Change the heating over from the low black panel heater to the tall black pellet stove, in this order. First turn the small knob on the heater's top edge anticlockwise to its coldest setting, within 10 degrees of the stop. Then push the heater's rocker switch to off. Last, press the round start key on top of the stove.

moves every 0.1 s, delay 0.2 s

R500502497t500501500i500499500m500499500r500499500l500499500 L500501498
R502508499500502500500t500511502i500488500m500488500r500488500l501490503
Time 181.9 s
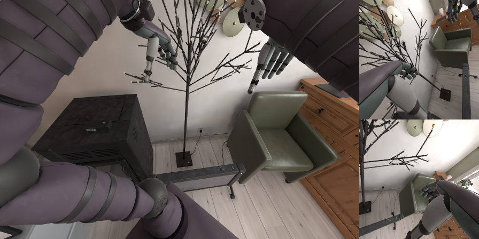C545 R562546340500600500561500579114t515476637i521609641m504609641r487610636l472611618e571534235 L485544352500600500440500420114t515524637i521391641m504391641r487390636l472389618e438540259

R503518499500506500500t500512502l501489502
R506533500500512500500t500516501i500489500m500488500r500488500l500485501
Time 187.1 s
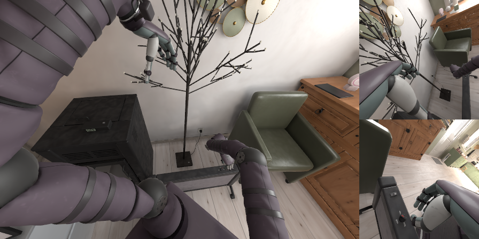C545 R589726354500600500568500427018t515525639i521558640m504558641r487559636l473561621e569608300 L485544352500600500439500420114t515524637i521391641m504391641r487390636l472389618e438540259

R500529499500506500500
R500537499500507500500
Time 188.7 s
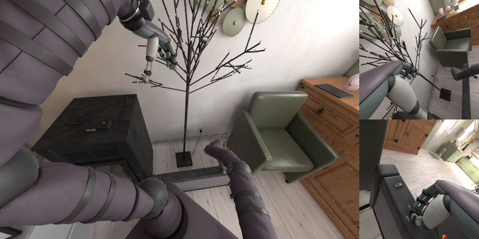C545 R590747354500600499561500421010t516529639i521554640m504553640r487555636l473557621e566633300 L485544352500600500439500420114t515524637i521391641m504391641r487390636l472389618e438540259

Rt499504500i500495500m500496500r500494500l500495500
Rt500498500i500495500m500501500r500495500l500496500
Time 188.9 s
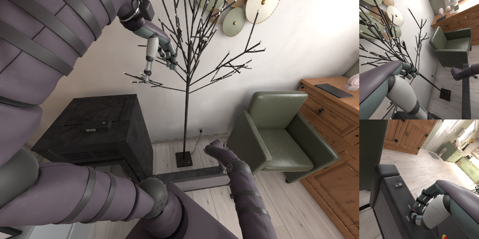C545 R590747354500600499561500421007t516530639i521552640m504551640r487552636l473554621e566633300 L485544352500600500439500420114t515524637i521391641m504391641r487390636l472389618e438540259

Rt500503499i500499499m500499499l500497500
R499500498t501511497i499496497m500497498l500498500
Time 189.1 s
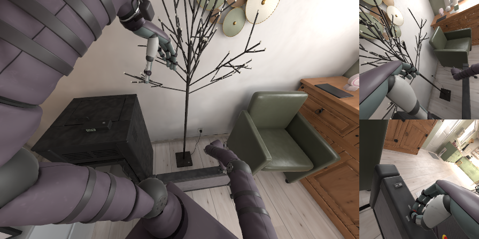C545 R590747354500600499561499421005t515530640i521550641m504551641r487548636l473551621e566633300 L485544352500600500439500420114t515524637i521391641m504391641r487390636l472389618e438540259

Rt502519495i499492496m500494498
Rt502519494i499491496m500494498
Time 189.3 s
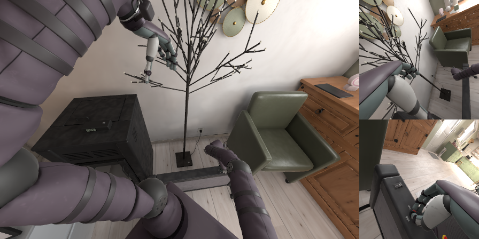C545 R590747354500600499561500421006t515530639i521550641m504551640r487546636l473549621e566633300 L485544352500600500439500420114t515524637i521391641m504391640r487390636l472389618e438540259

R500500498501493500500i499490496m501493497r500499500l500499500
R500500498501484500500i499489495r500498500e499493502
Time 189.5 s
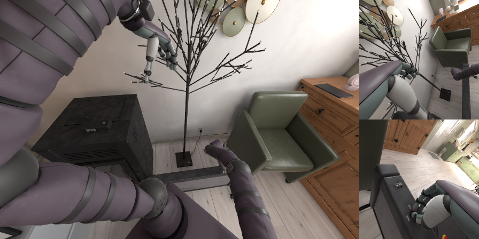C545 R589747354500600499561500421003t515532639i521550640m504551641r487546636l473548621e566633300 L485544352500600500439500420114t515524637i521391641m504391640r487390636l472389618e438540259

R500500499501470500500l500499500
R500500500500459499500m500493497
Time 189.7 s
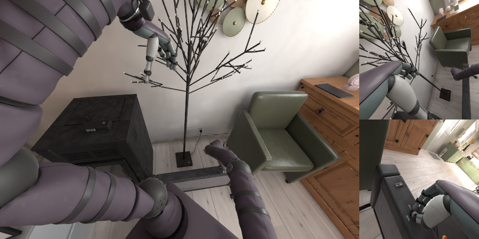C545 R589747354500600500563500423003t516533639i521551640m504550640r487546636l473548621e566633300 L485544352500600500439500420114t515524637i521391641m504391641r487390636l472389618e438540259

R500500500500451500500e492466503
R500500500500447500500
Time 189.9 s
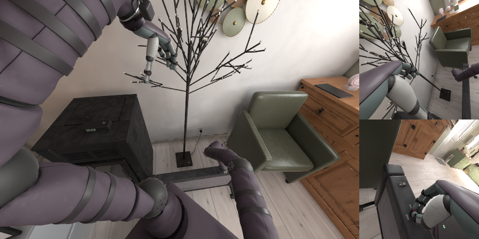C545 R589747354500600500575500434003t516533639i522550640m505550640r487544636l473547621e566629301 L485544352500600500439500420114t515524637i521391641m504391641r487390636l472389618e438540259

R500500500500446500500e489468501
R499500499501447500500
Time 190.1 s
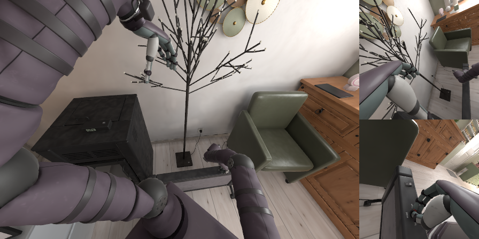C545 R589747354500600500590500457003t515533639i522550640m504550640r487544636l473547621e565622302 L485544352500600500439500420114t515524637i521391641m504391640r487390636l472389618e438540259

R499500499501451500500
R499500499501455500500
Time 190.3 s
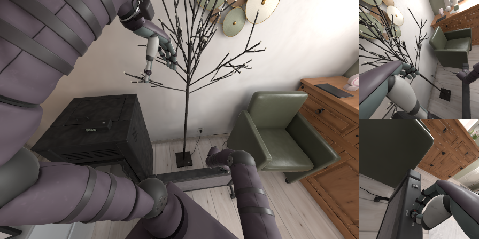C545 R589747354500600500599500486003t515532639i521550640m504550640r487544636l473547621e563616302 L485544352500600500439500420114t515524637i521391641m504391641r487390636l472389618e438540259

R499500498500458500500
R499501497499460500500e523492497
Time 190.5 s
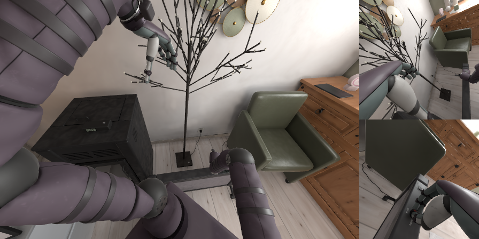C545 R589747355501600500599499513003t515532639i521550640m504550640r487544636l473547621e560611302 L485544352500600500439500420114t515524637i521391641m504391641r487390636l472389618e438540259

R499501497499461501500e553495493
R500501496500460501500e581500485
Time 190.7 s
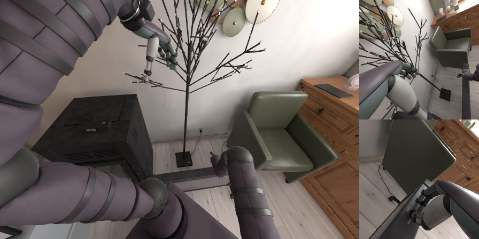C545 R589747355501600500593499536003t515532639i521550640m504550640r487544636l473547621e558608302 L485544352500600500439500420114t515524637i521391641m504391641r487390636l472389618e438540259

R499501496500455502500e594508476
R500501497501456501500e591514470
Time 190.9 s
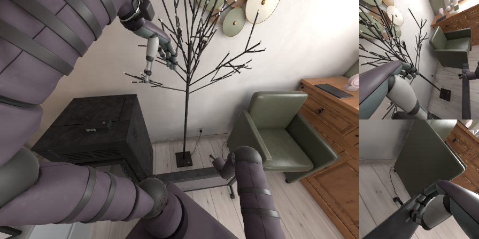C545 R589747354501600499584500555003t516532639i522550640m504550641r487544636l473547621e564606301 L485544352500600500439500420114t515524637i521391641m504391640r487390636l472389618e438540259

R500501497501463501500e575517470
R499502497501471501500e566526468 L500501498
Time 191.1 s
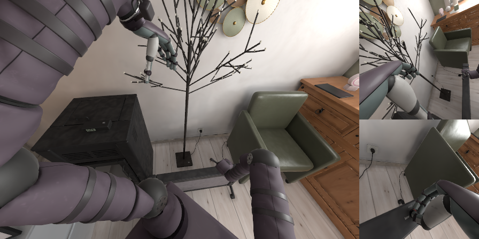C545 R588747354501600499568500573003t516533639i522551640m504550641r487544636l473547621e578606298 L485544352500600500440500420114t515524637i521391641m504391641r487390636l472389618e438540259

R498502497500476502500e571539457
R499502497500478502500e576553443
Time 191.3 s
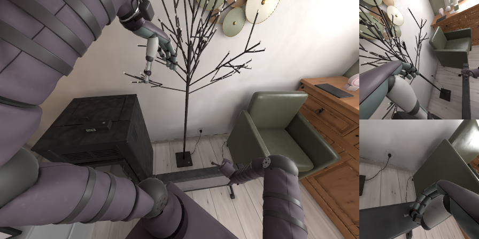C545 R588747354501600499551500586003t516533639i522551640m504550641r487544636l473547621e592608293 L484544352500600500439500420114t515524637i521391641m504391640r487390636l472389618e438540259

R499502497500478502500e571567434
R501501497501474501500e556569434
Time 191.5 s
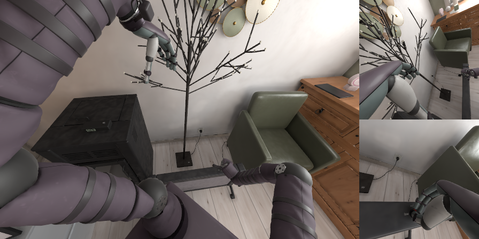C545 R588747354501600499540500592003t516533639i522551640m504551641r487544636l473547621e603612287 L484544352500600500439500420114t515524637i521391641m504391640r487390636l472389618e438540259

R501501498501471501500e537556446
R501501498501469501500e520533466
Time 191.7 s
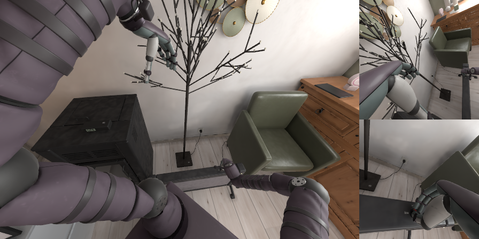C545 R588747354501600499528501596003t516534639i522551640m504551641r487544636l473547621e615621277 L484544352500600500439500420114t515524637i521391641m504391641r487390636l472389618e438540259

R501501498500470501500e509517482
R501501498500474501500
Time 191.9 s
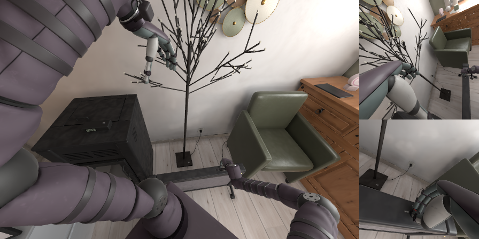C545 R588747354501600499512501599003t516533639i522551640m504551641r487544636l473547621e623632267 L484544352500600500439500420114t515524637i521391641m504391641r487390636l472389618e438540259

R501501498500480501500e501505496
R501501498500487501500
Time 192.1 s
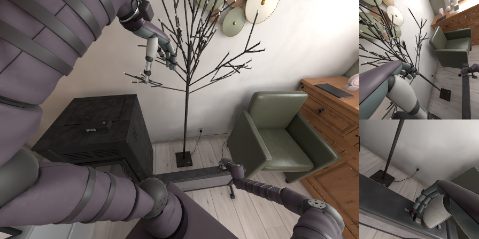C545 R588747354501600499495501600003t516533639i522551640m504551641r487544636l473547621e626635262 L484544352500600500439500420114t515524637i521391641m504391641r487390636l472389618e438540259

R501501498500493501500
hold
